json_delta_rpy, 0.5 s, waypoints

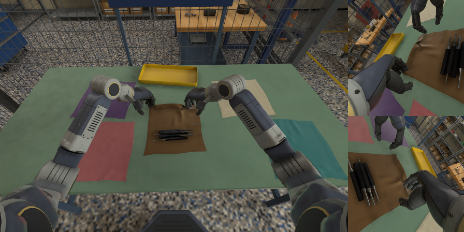R 554 -87 925, 2 2 -100, 75 67 3, 36, tips 15 21 124, 21 72 125, 4 72 125, -13 73 122, -28 75 109. L 558 121 926, 3 -2 -100, -78 63 -3, 37, tips 15 -21 124, 21 -73 125, 4 -72 125, -12 -73 122, -27 -75 109. Base. Head 0 52. Camera 109 0 1453, 61 0 -79, 0 -100 0

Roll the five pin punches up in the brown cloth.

{"right": {"position": {"x": -93.7, "y": -63.0, "z": 11.7}, "rotation": {"roll": -0.4, "pitch": 0.8, "yaw": 21.1}, "thumb": {"thumb_x": 0.0, "thumb_y": 0.1, "thumb_z": 0.0}, "index": {"index_x": 0.0, "index_y": 0.3, "index_z": 0.5}, "ring": {"ring_x": 0.1, "ring_y": -0.5, "ring_z": 0.3}, "little": {"little_x": -0.4, "little_y": -0.1, "little_z": -0.6}}, "left": {"position": {"x": -89.9, "y": 15.7, "z": 11.4}, "rotation": {"roll": 0.4, "pitch": 0.6, "yaw": -23.9}, "grip": 0.39, "thumb": {"thumb_x": 0.6, "thumb_y": 0.8, "thumb_z": 0.7}, "index": {"index_x": -0.1, "index_y": -0.8, "index_z": 0.0}, "middle": {"middle_x": 0.0, "middle_y": 0.2, "middle_z": 0.1}, "ring": {"ring_x": -0.2, "ring_y": -0.2, "ring_z": -0.2}, "little": {"little_x": 0.2, "little_y": 0.1, "little_z": -0.3}}, "base": {"forward": 0.1, "left": 0.1, "turn_left": 0.0}}
